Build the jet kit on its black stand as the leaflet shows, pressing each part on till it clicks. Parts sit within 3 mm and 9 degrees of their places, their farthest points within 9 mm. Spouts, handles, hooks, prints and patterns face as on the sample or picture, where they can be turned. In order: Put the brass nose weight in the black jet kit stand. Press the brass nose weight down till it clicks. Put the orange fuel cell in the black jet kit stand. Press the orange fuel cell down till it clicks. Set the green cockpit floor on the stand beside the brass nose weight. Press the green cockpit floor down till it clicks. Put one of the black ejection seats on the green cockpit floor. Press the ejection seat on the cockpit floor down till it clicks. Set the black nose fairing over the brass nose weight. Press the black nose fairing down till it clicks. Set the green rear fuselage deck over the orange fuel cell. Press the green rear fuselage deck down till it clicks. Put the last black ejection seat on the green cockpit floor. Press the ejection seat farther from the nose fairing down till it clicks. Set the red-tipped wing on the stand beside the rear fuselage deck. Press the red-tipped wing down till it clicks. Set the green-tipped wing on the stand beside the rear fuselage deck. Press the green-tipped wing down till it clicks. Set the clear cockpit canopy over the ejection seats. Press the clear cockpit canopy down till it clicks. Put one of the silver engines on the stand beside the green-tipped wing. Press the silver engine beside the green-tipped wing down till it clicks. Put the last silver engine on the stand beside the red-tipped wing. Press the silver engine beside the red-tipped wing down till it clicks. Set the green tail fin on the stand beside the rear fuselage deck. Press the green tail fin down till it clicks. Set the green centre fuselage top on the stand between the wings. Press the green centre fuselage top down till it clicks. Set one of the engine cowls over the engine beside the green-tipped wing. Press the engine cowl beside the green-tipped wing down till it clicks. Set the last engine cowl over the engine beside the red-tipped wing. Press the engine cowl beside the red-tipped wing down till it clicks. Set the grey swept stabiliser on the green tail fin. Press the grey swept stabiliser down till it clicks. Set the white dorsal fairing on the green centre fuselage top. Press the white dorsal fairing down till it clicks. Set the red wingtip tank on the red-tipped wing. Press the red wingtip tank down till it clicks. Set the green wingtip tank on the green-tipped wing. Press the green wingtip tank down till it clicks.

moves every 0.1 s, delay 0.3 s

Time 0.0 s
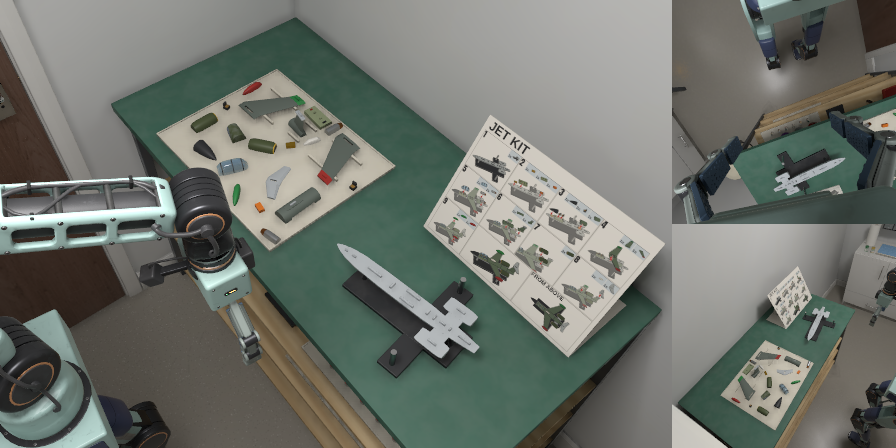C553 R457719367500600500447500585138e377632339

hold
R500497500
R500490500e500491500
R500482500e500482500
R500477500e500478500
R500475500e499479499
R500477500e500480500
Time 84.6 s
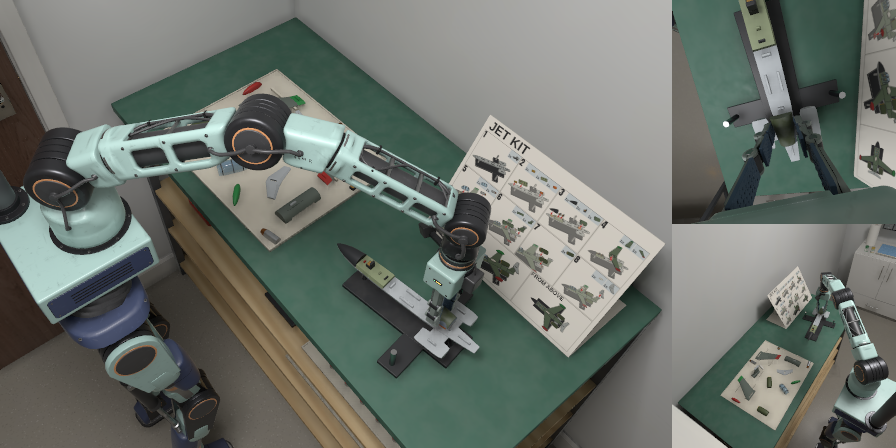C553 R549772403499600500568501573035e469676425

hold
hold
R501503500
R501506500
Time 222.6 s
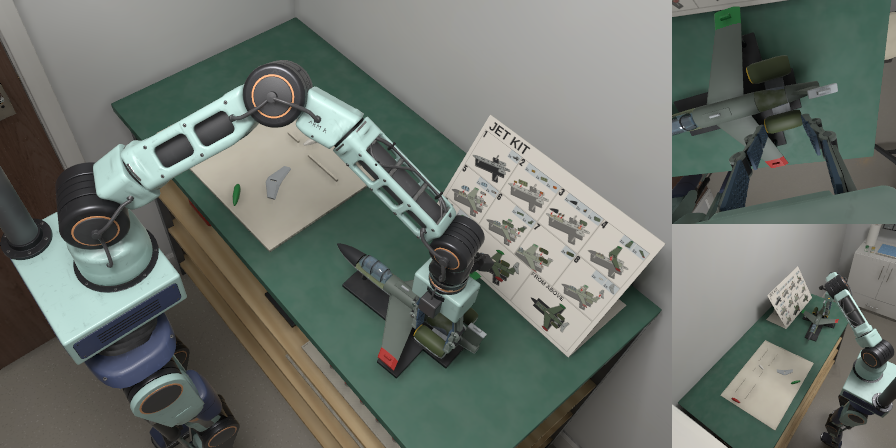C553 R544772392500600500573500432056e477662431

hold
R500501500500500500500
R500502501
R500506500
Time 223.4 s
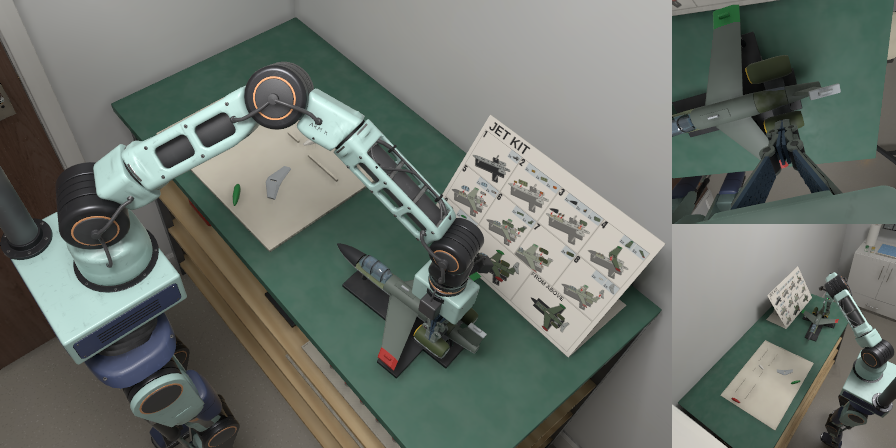C553 R544774392500600500573500432000e478663431

R500525500
R500526500
R500525500
R500518500
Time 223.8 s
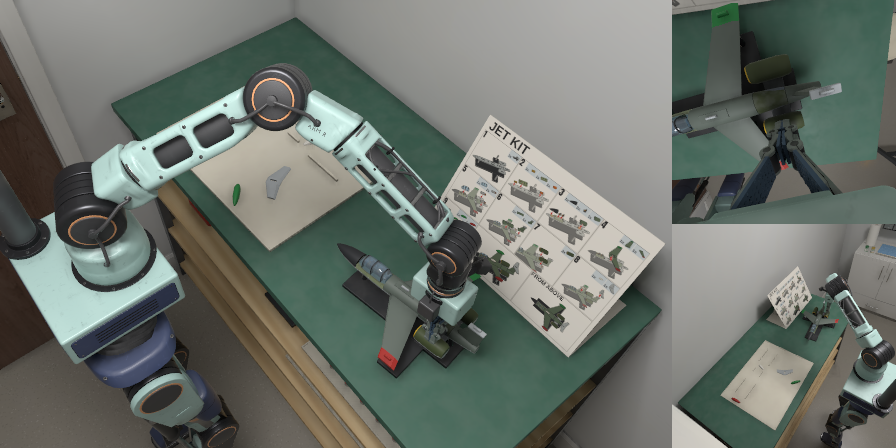C553 R544774392502600500573499432000e478664430

R500511500
R500506500
R500502500
R500501500
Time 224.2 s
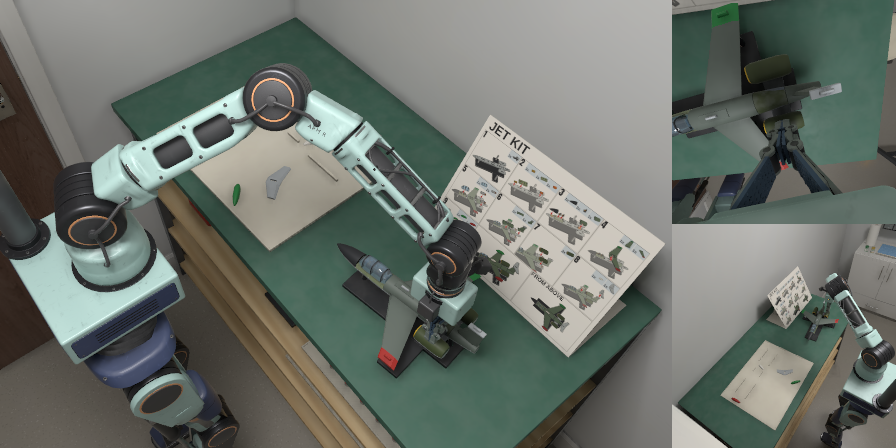C553 R544774392501600500573499432000e478664430

hold
hold
R500498500500500500540
R500493501500500500540
R498485504500498500540
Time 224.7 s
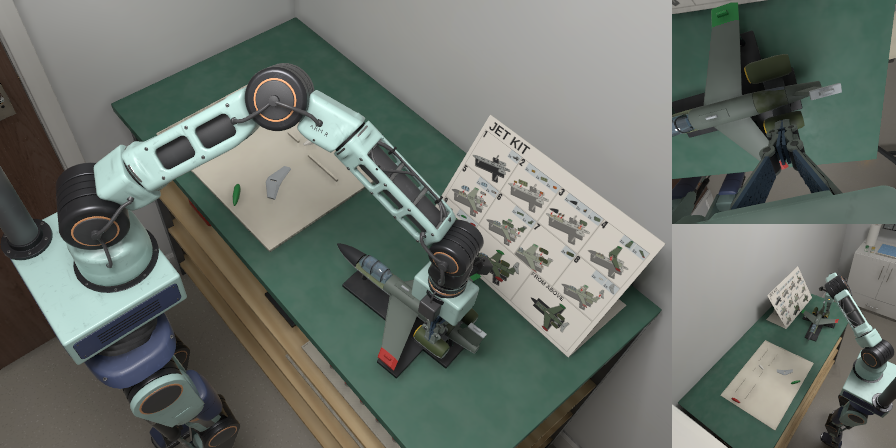C553 R544774392500600500573500432000e478663431

R493479509500495500540
R482477525500489500540
R472479541500484500540
R465486550500480501540
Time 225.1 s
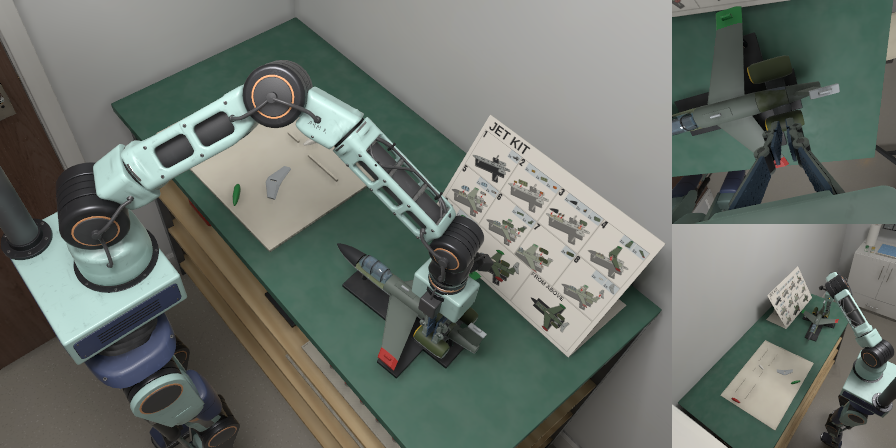C553 R544771392500600500574500433017e477661431

R463494552500477501540
R463500553500475501540
R463502553500473501500
R463505553500472501500
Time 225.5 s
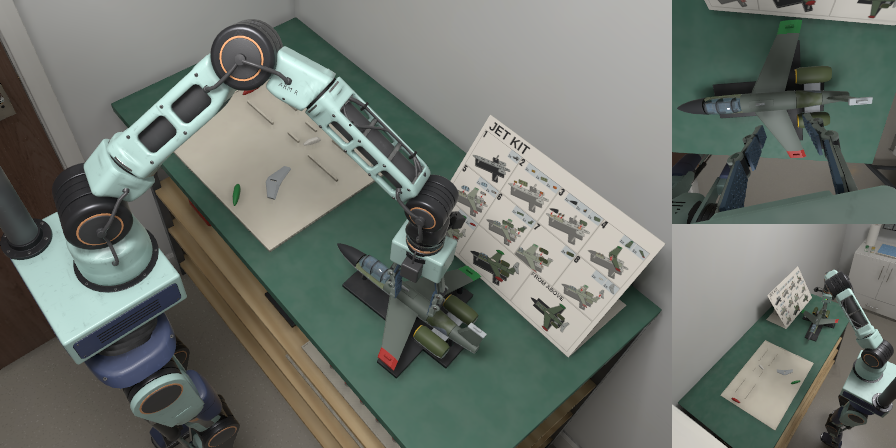C553 R533763408501600500587500450073e465648439

R463506552500471501500
R462507552500470501500e474489514
R462508553500469500500
R463509553500469500500
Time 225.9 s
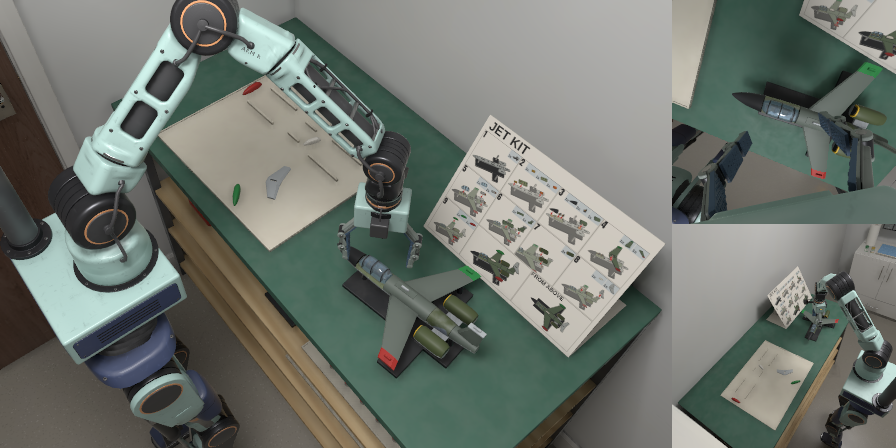C553 R517764431500600500599500489113e451639446

R464510552500470501500
R463511552501470501500
R463512552501471501500
R463512551500472501500
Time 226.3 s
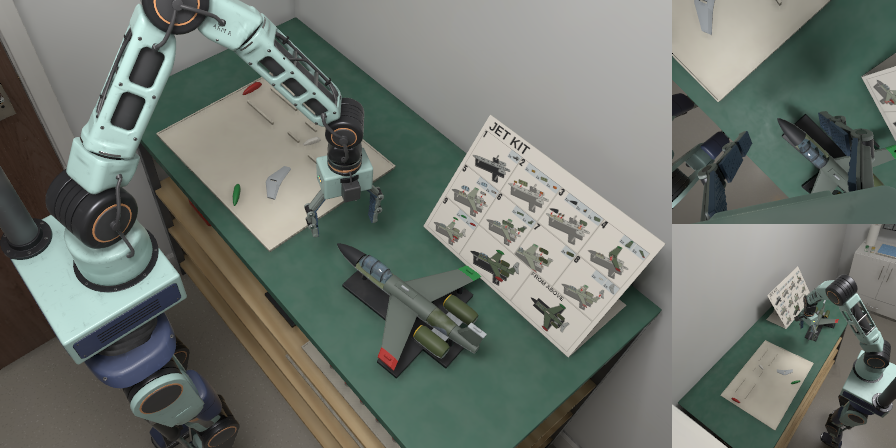C553 R500767454501600500594499535113e440634452

R464513551500474500500
R464516551501476500500
R465518550501478501500
R469520544500482501500
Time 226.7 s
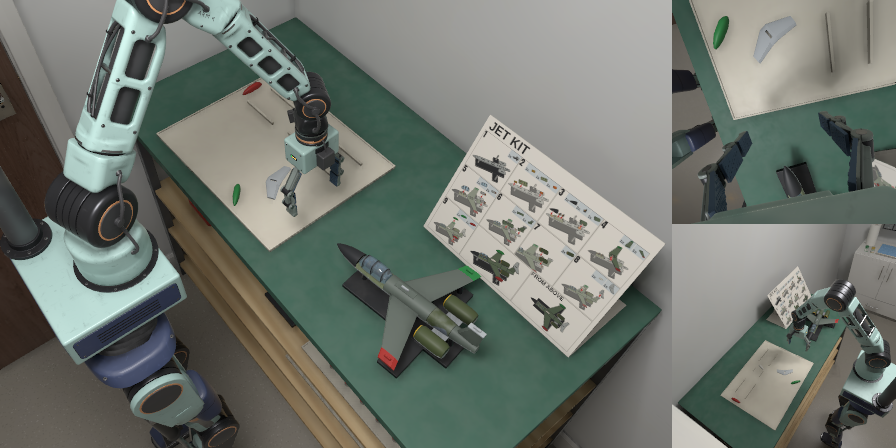C553 R484772476500600500569500572113e433634458

R474523538501486500500
R483521524501491500500
R491517512501495500500
R497510504501498500500
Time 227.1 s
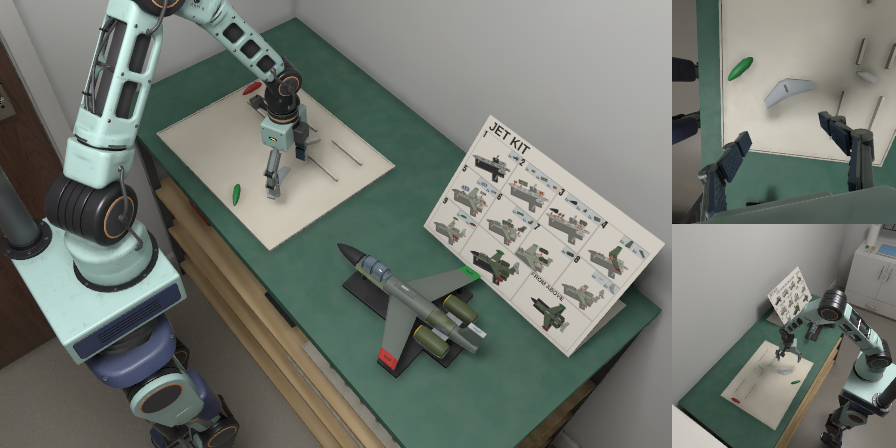C553 R469780497500600499542501591113e428640468

hold
hold
hold
hold
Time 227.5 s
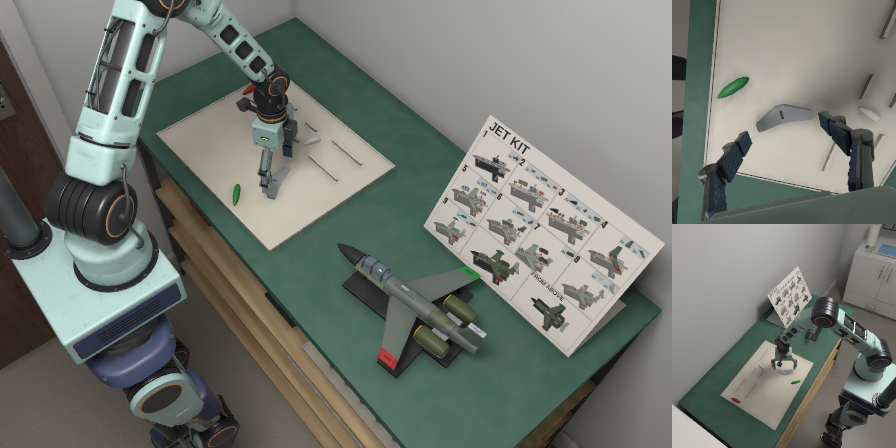C553 R464787504500600500533500594113e428645473

R500505500
R501511500
R501515500
R500515500
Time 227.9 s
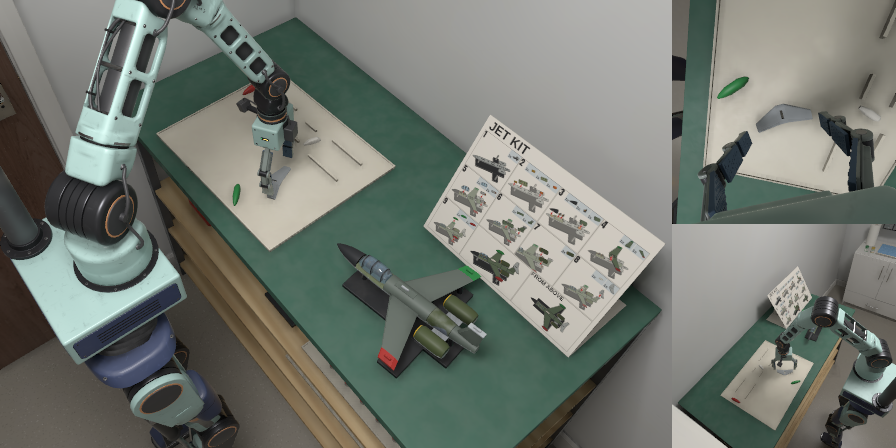C553 R464787504500600500533500594113e428644473

R499512500
R500506500
R501502500
hold
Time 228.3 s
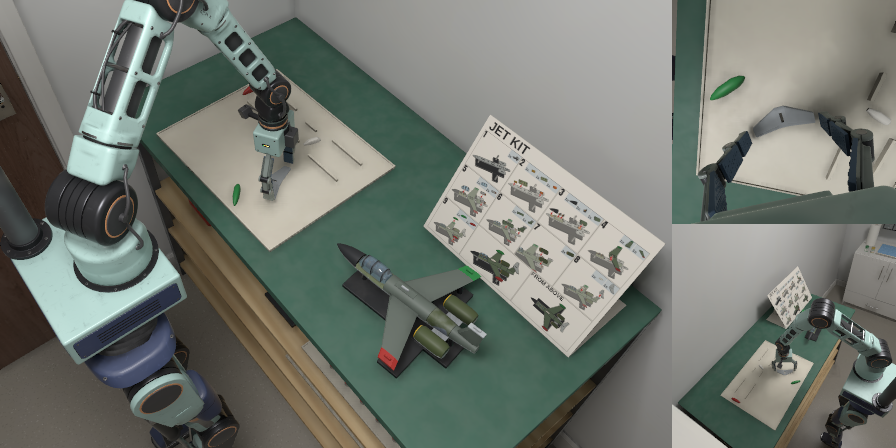C553 R465793504500600500533500594113e430648475

R500500500
hold
hold
R500500500500500500488
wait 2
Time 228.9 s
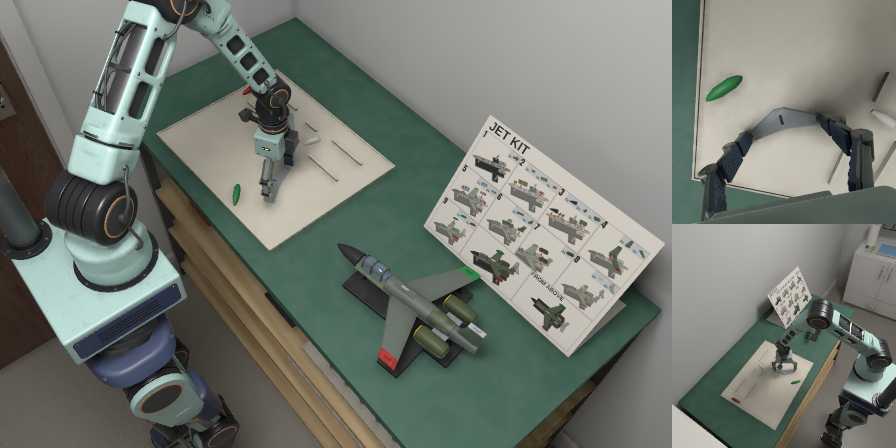C553 R465794504500600500533500594113e431649476

hold
hold
R500498500
R500494500
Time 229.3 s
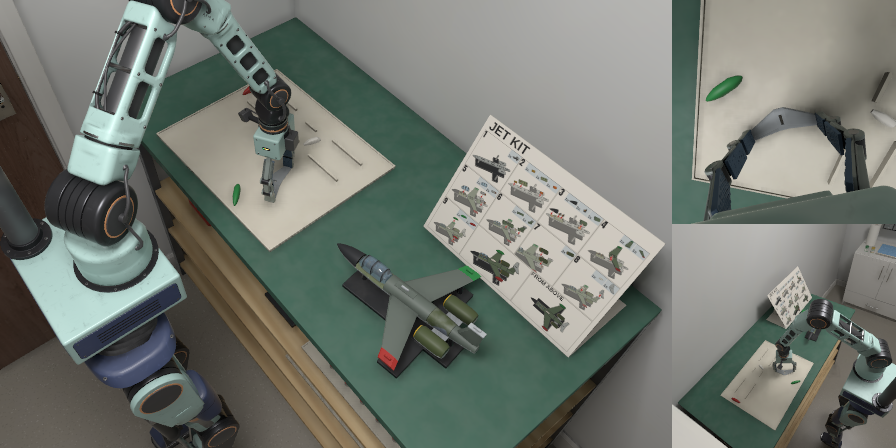C553 R465794504500600500533500594104e431649476

R501488498
R505482494
R516476483500501500500
R527475469500502500500
R536476459500503500500
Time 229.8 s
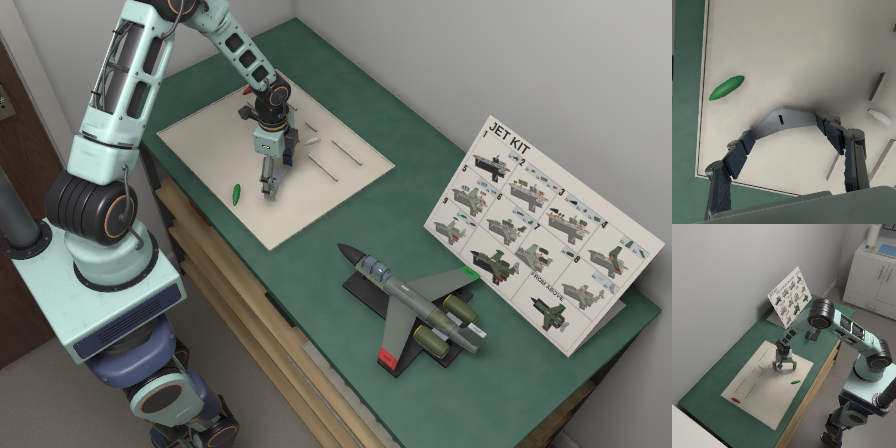C553 R465792504500600500533500594103e430647475

R539480454500504501500
R542483452500505501500
R542485451499505500500
R542486452499505500500
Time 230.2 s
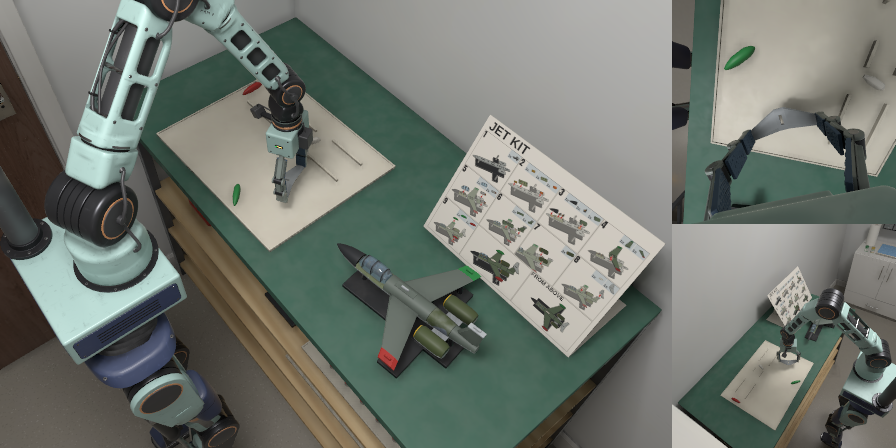C553 R475781492500600501536499593103e433640465

R542486452499506500500
R544487451500506500500
R544488450500506499500
R542489451499506499500
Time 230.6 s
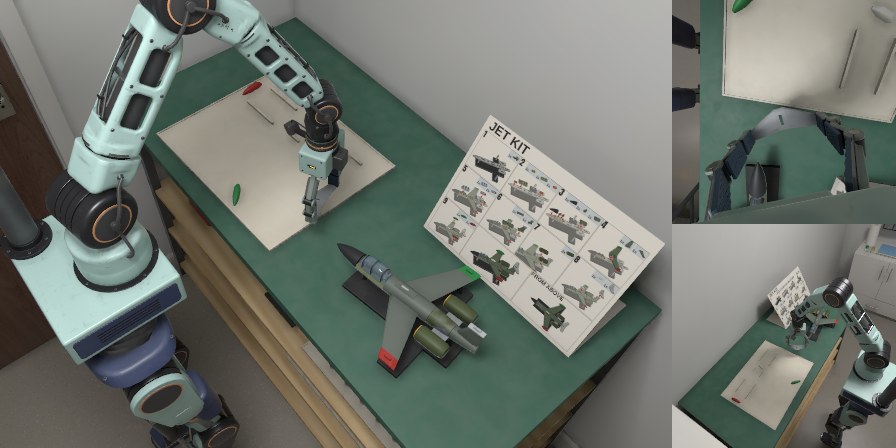C553 R493774471500600501542500591103e442636453

R542489452499506500500
R543489450500506500500
R543490451500506500500
R543490451500506499500
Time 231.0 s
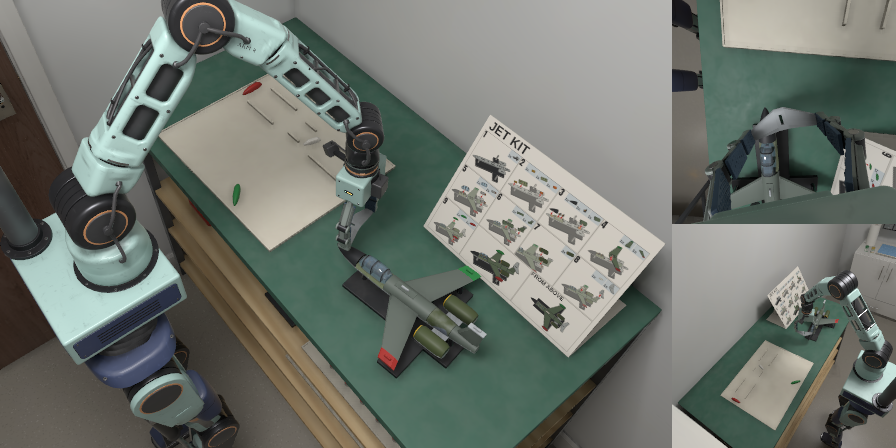C553 R512769450500600500551500586103e451637443

R542491452500506499500
R543491450499506499500
R544491450499505499500
R544492451500505499500
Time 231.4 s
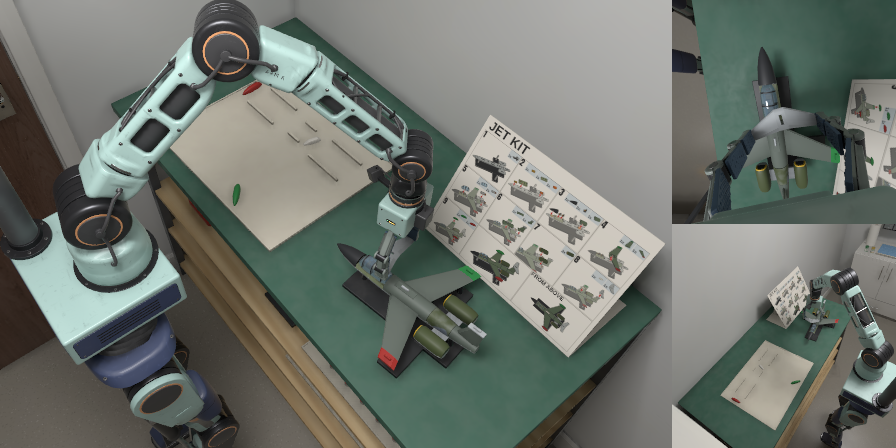C553 R531764428499600501558500581103e461643434

R542493452500504500500
R539495455500503499500
R535498461500503499500
R525501472
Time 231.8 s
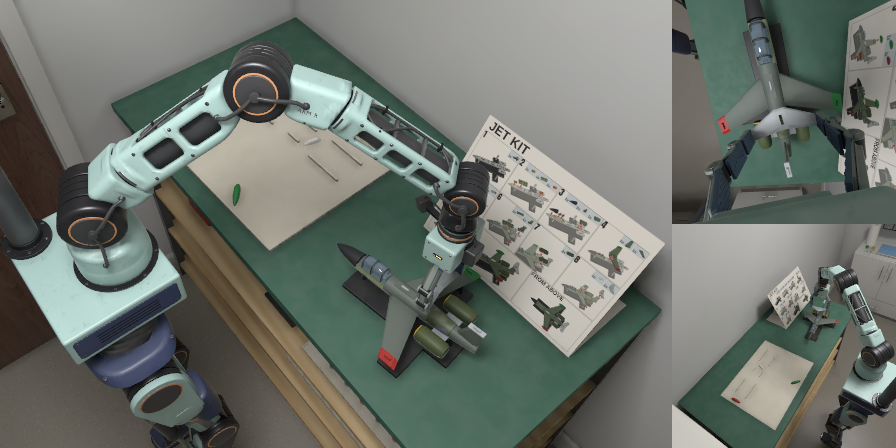C553 R550760406500600500565500576103e473653423

R517504482
R509503493
hold
R500500501500501499500
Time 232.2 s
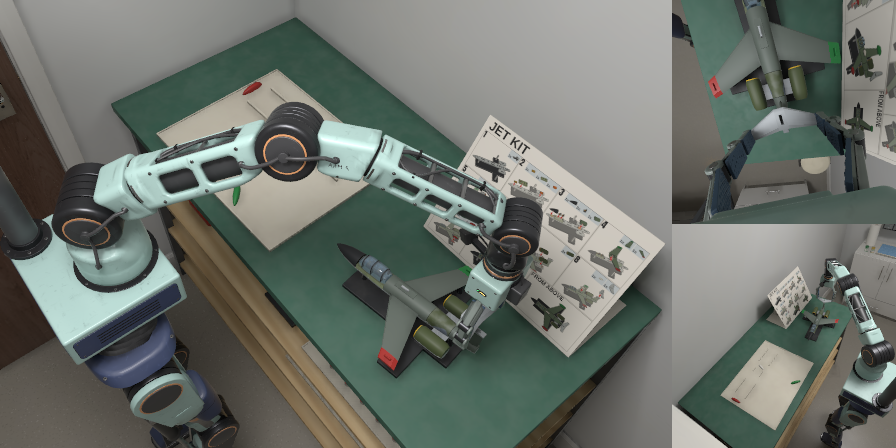C553 R564759389499600500568501573103e483669411

hold
hold
hold
hold
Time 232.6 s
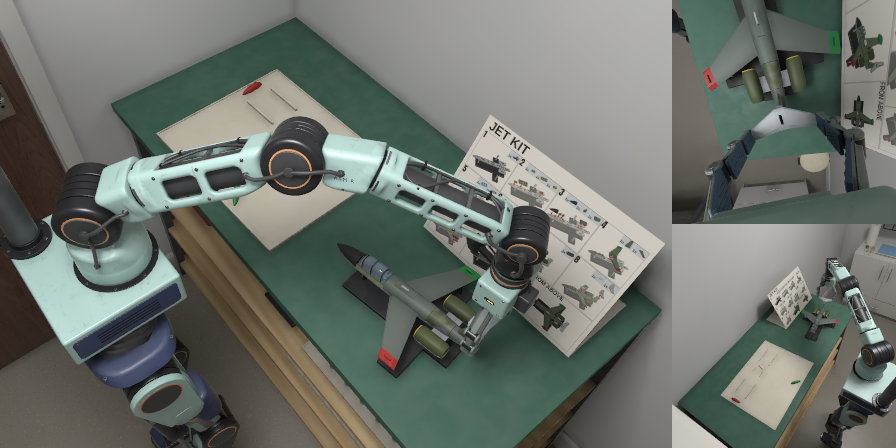C553 R567760387500600500569500573103e484672409

R500502500499500499500
R500504500
R500506501
R500508500499500500500
R500507500
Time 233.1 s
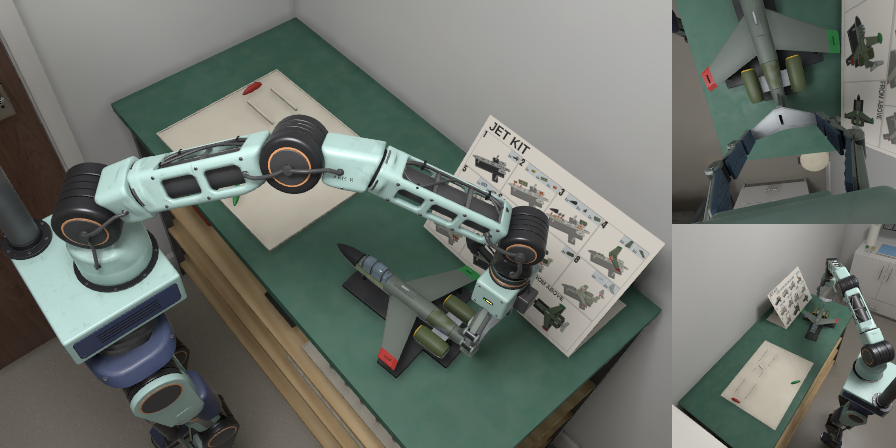C553 R567760387501600500569500573103e484671410

R500503500
R500501500
hold
hold
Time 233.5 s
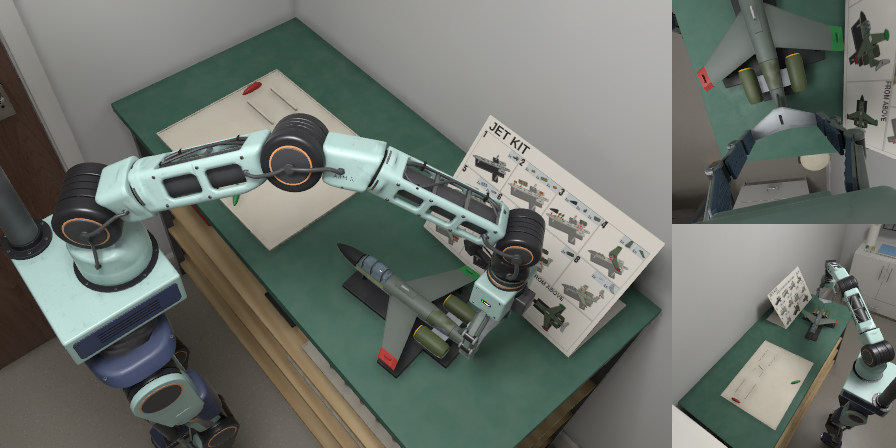C553 R567763387501600498569501573103e484672411

R500500500500500500507
hold
hold
hold
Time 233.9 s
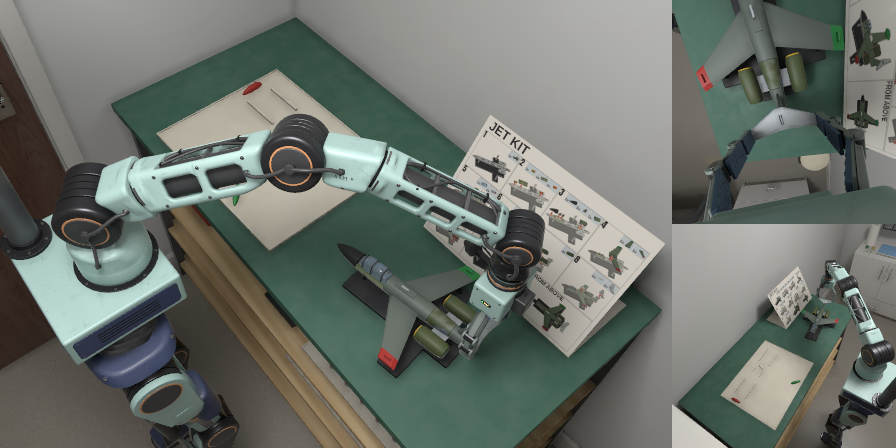C553 R567763387501600499569500573104e484672410

hold
R500498500
R499496501
R497493503501500500500
R494492505
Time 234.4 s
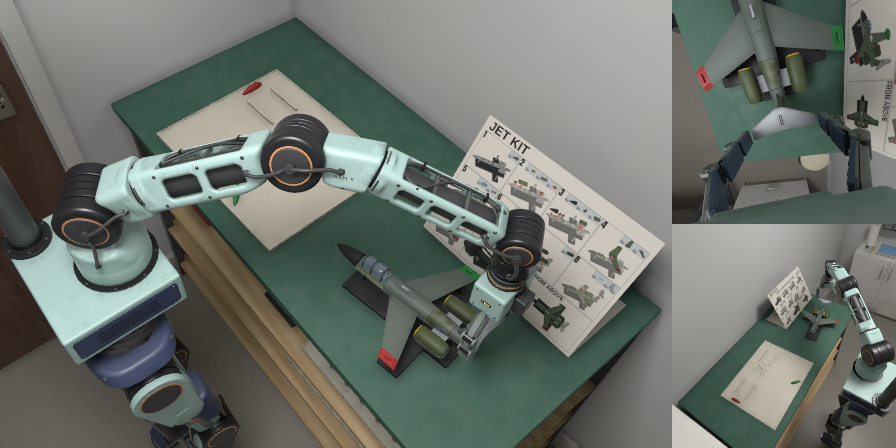C553 R567763387501600499569500573111e484672410

R494493506
R495494505500500501500
hold
hold
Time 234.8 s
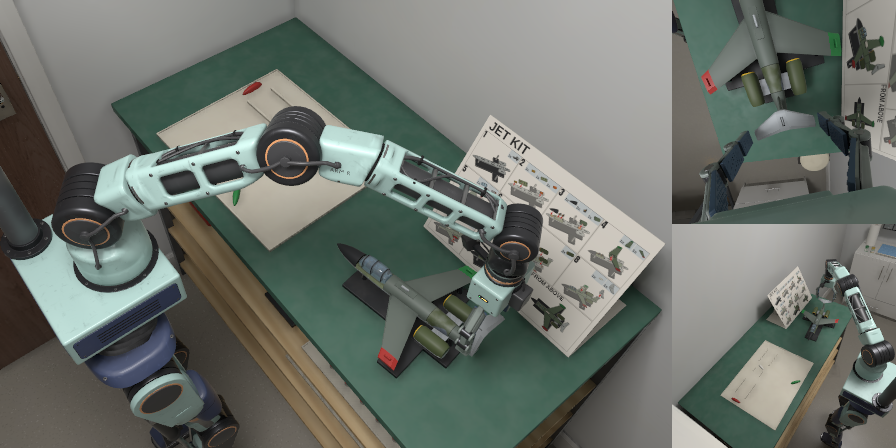C553 R565760389501600500569500573111e483669411

hold
hold
hold
R500500501501500500460
R500501501501500500460
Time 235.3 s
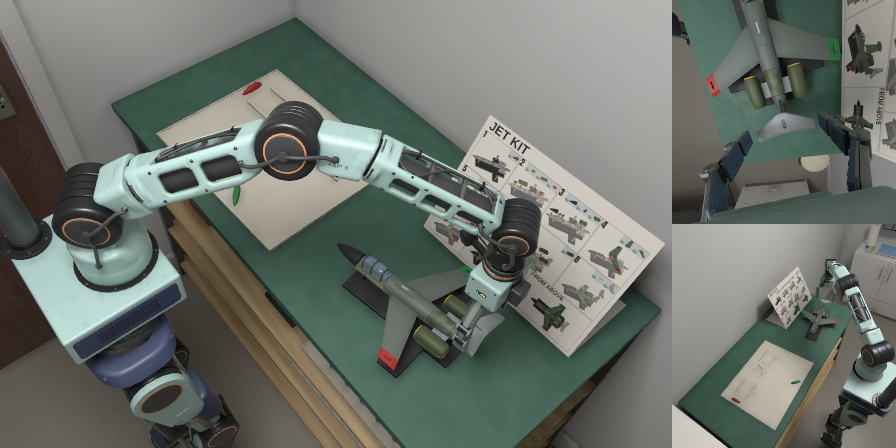C553 R564759390500600499569500573111e482668412

R500501500500500500460
R500501500500500500460
R500501500500500500460
R500501500500500500460
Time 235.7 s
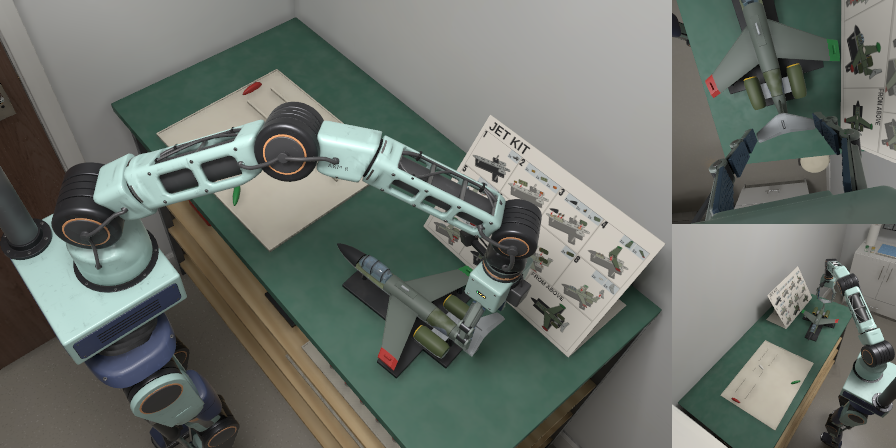C553 R564759390500600500569500573091e482668412

R500501500500500500460
R500501500500501500460
R500501500
R500501500
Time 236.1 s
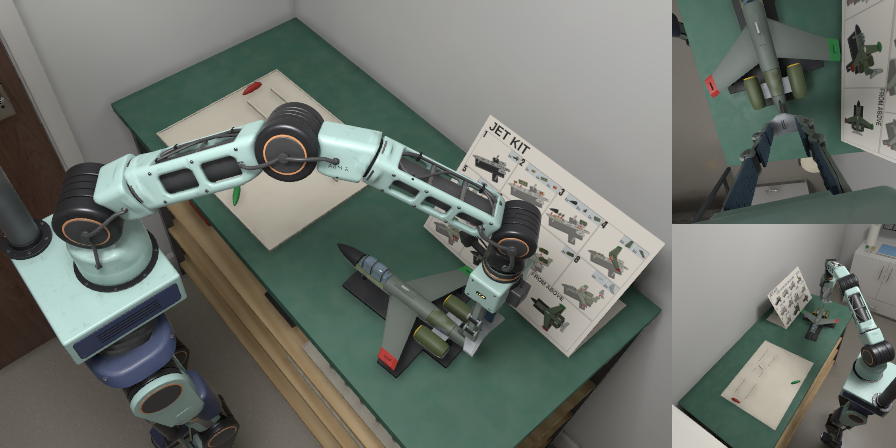C553 R564760390500600500569500573034e482668412

hold
R500501500
R500501500
R500502500
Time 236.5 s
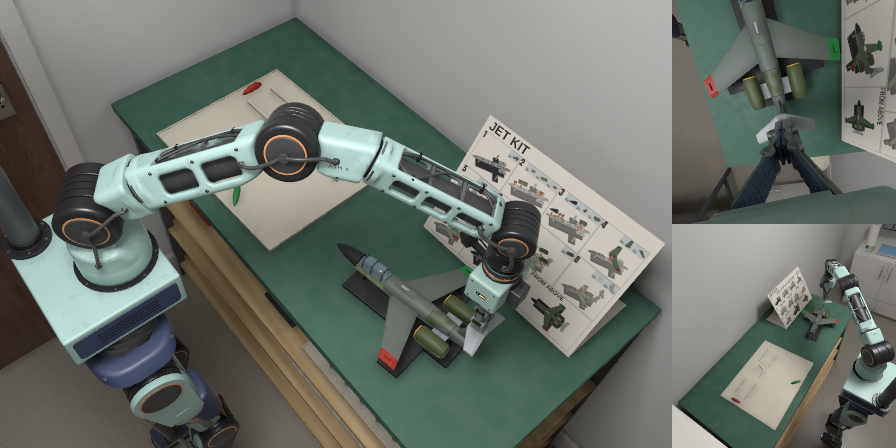C553 R564760390500600500569500572000e483668412

R500507500
R500512500
R500515500
R500522500
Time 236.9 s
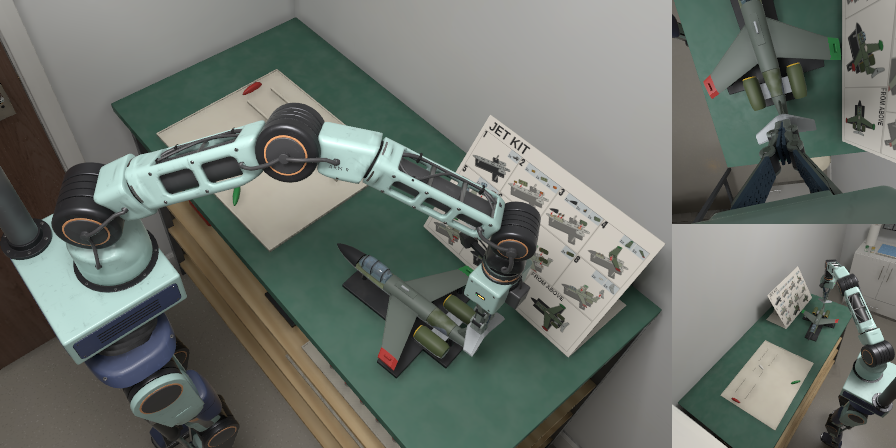C553 R564761390500600500569500572000e483668412

R500527500
R500531500
R500531501
R500530501
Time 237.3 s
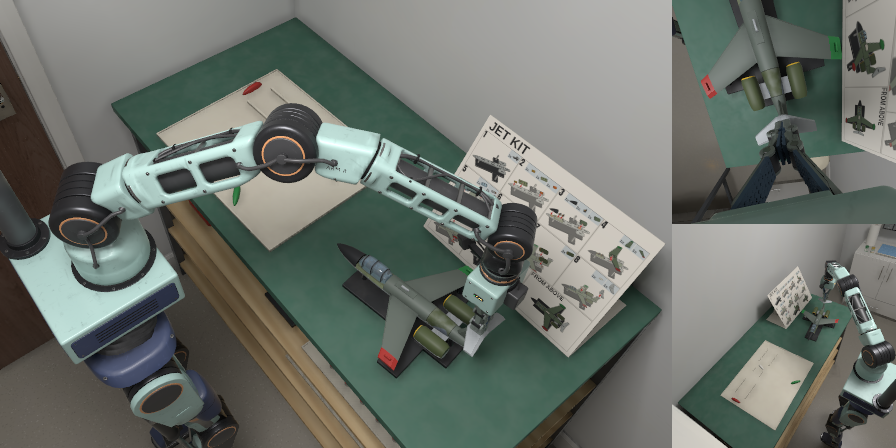C553 R564762390501600500569499572000e483669412

R500522501
R500514500
R500507500
R500502500
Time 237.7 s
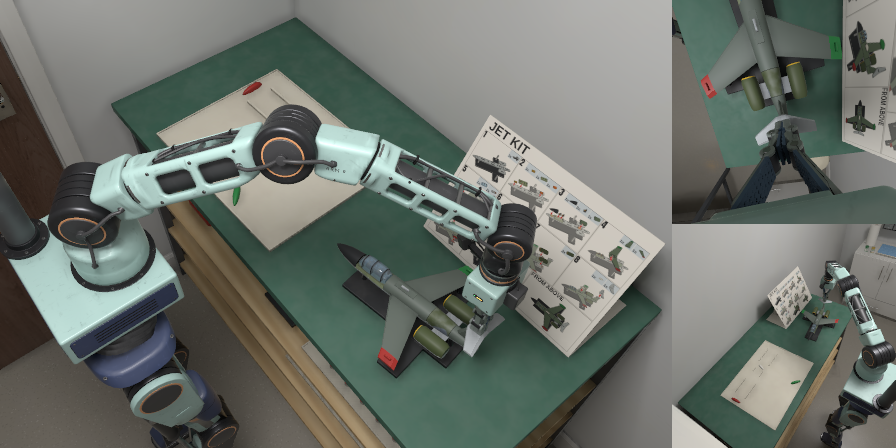C553 R564762390501600500569499572000e483670412

R500501501
hold
hold
R500498500500500500517
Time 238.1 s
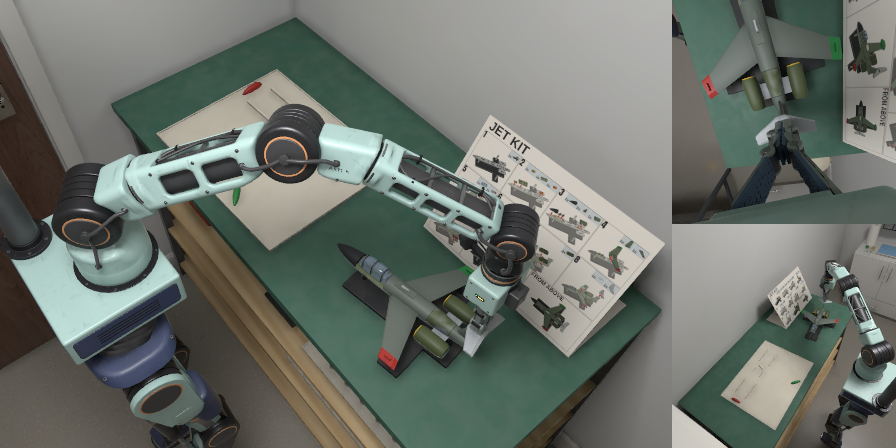C553 R564762390500600500569500572000e483669412

R499494501
R497488505500499500500
R493485513500498500500
R484489530500495500500e487476523
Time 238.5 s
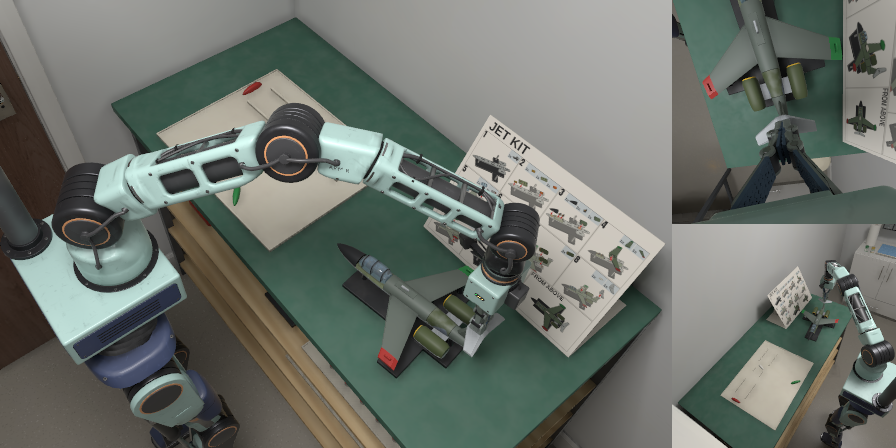C553 R564761390500600500569500572000e483668412

R476495545500493500500
R471500555500491500500
R470504556500489500500
R469508556500488501500
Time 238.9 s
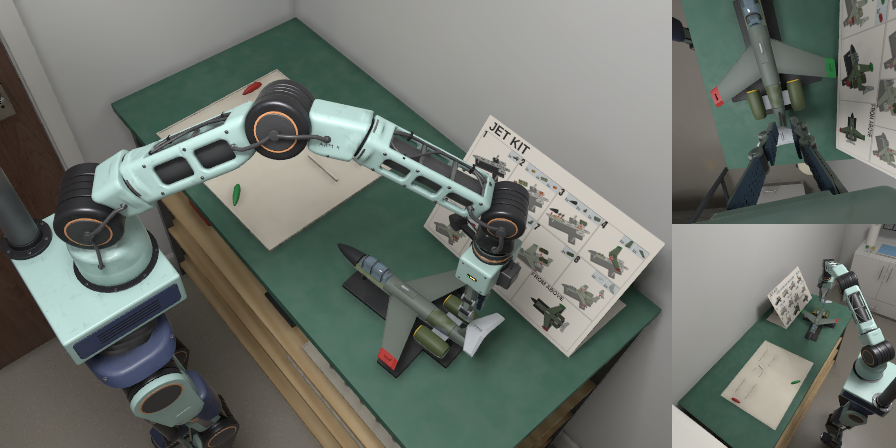C553 R559756399500600500565499576023e479661417

R469509556500488501500
R470510556500487501500
R470511555500486500500
R470512555500485500500
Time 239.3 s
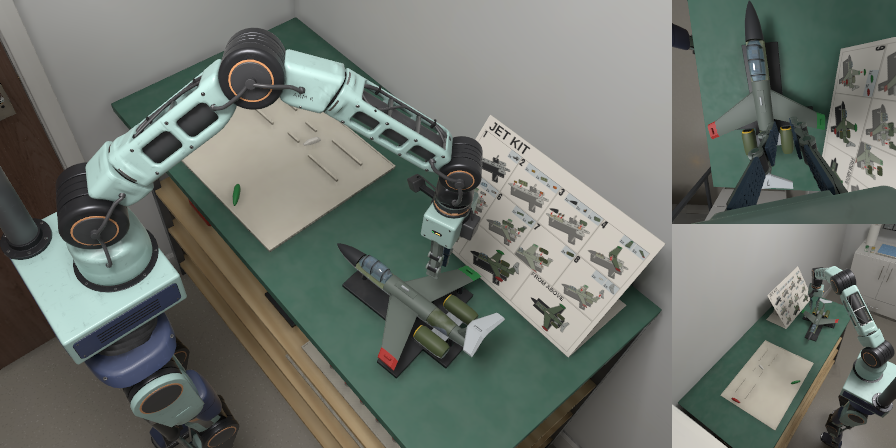C553 R546759423501600500552499585023e469650430

R470512556500485501500
R470512556500485501500
R470513556500484500500
R470513556500484500500
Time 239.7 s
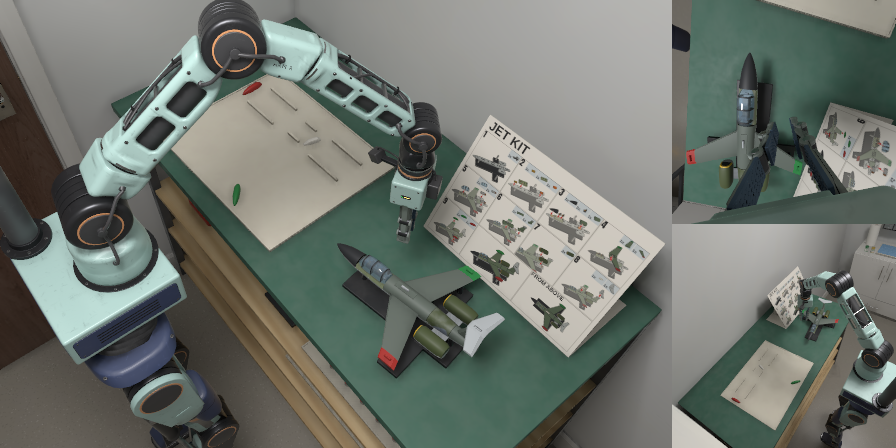C553 R532763448501600500532500595023e461645440

R470513555500485500500
R470514555501485501500
R470513555501484501500
R470513555500485500500
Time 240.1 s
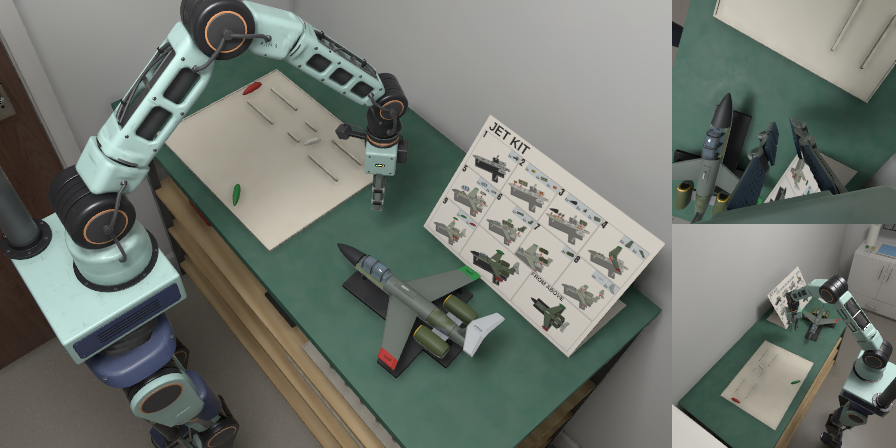C553 R519769472501600499509501600023e455644450

R470513556500486500500
R471513555501487500500
R471513555501488500500
R470513556501488500500
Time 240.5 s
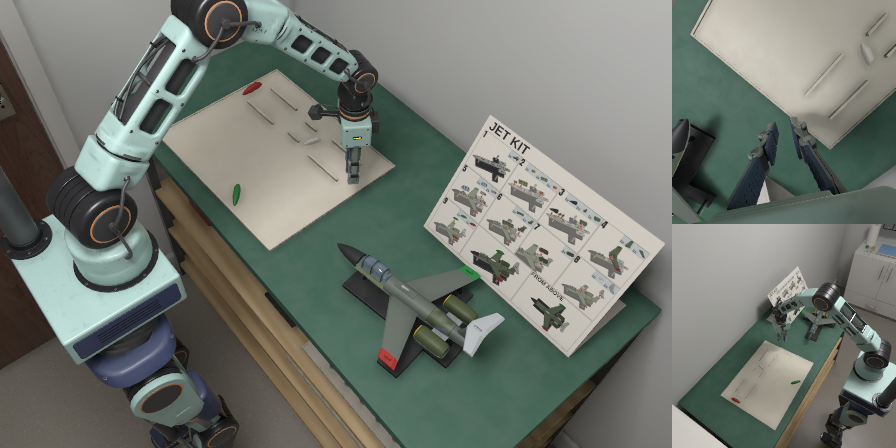C553 R506775496500600499486501599023e450648460

R470513555500489500500
R472512550500491500500
R476510543501493500500
R483508532501496500500
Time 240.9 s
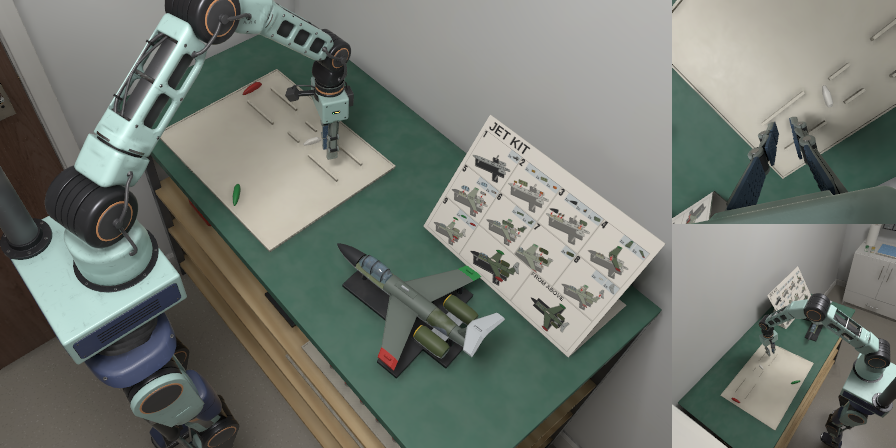C553 R493780520500600500468500595023e446655472

R489505521501498500500
R495502509
R499500503
hold
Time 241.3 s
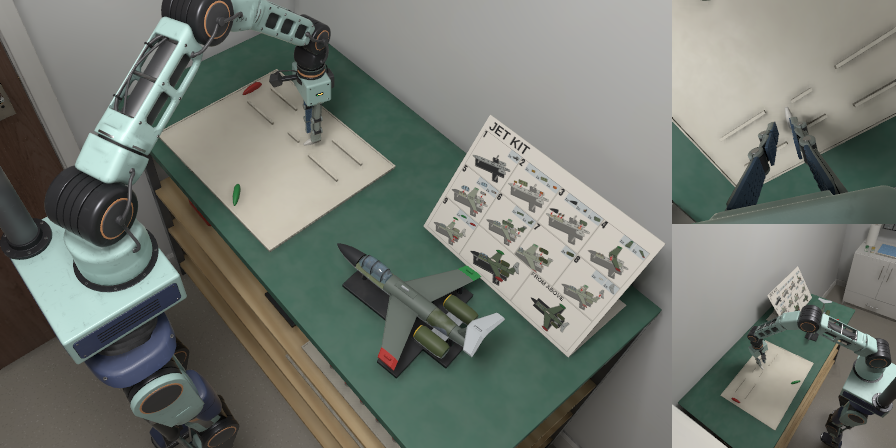C553 R484784537500600499460501592023e441663481

hold
hold
R502505500498500503500
R503510501497499507500
R503515501497500509500
